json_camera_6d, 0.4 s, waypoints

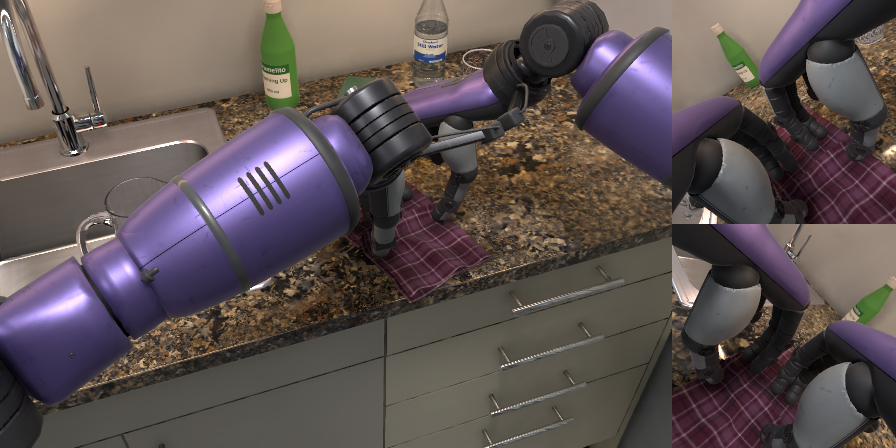R 132 -37 1054, -3 79 61, -81 -38 45, 46, tips 27 45 218, 41 118 219, 11 117 219, -17 70 116, -38 68 104. L 51 6 1011, 13 69 71, 37 63 -68, 45, tips 26 -46 218, 41 -117 220, 11 -118 219, -17 -71 116, -37 -68 104. Camera 713, -4 -74 -67
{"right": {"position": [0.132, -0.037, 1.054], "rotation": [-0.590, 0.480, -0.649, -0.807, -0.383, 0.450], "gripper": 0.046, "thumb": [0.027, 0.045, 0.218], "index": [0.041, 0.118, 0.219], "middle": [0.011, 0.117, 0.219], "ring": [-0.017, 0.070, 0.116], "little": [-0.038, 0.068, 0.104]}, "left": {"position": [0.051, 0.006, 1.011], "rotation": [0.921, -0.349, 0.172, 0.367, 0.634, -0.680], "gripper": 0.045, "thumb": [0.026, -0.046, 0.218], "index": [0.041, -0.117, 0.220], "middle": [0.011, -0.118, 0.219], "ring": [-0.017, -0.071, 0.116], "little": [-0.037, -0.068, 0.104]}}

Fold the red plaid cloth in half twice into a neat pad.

{"right": {"position": [0.132, -0.034, 1.057], "rotation": [-0.591, 0.478, -0.650, -0.806, -0.385, 0.449], "gripper": 0.021, "thumb": [0.028, 0.064, 0.213], "index": [0.040, 0.110, 0.217], "middle": [0.011, 0.110, 0.216], "ring": [-0.017, 0.070, 0.111], "little": [-0.035, 0.069, 0.099]}, "left": {"position": [0.051, 0.009, 1.014], "rotation": [0.921, -0.350, 0.173, 0.368, 0.632, -0.682], "gripper": 0.035, "thumb": [0.027, -0.054, 0.217], "index": [0.041, -0.110, 0.219], "middle": [0.011, -0.113, 0.219], "ring": [-0.017, -0.071, 0.114], "little": [-0.037, -0.068, 0.102]}}
